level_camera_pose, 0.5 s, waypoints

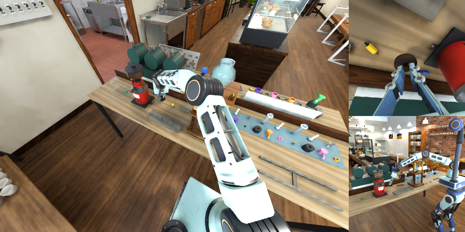R -100 622 692, -8 89 46, -98 0 -17, 15. Base. Head 30 52. Camera 714, 0 79 62, 100 0 0
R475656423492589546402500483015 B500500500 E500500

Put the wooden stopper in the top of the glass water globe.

R494615407484589543407500464007 E499500
